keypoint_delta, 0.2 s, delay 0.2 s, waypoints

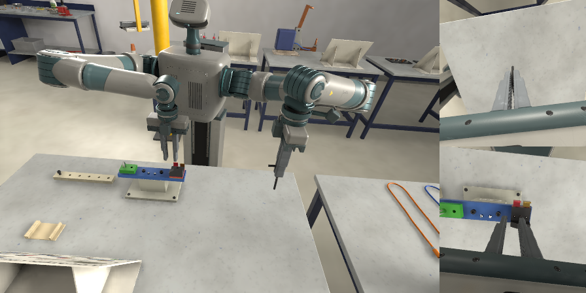R -145 549 670, 0 100 0, 99 0 -10, 25. L 198 445 502, 0 100 0, -5 0 -100, 5. Base. Camera 724, 4 59 81, 100 -6 0

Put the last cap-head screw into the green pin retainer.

R386495512502500509498500490 L499500500500499505501499496 B500499499
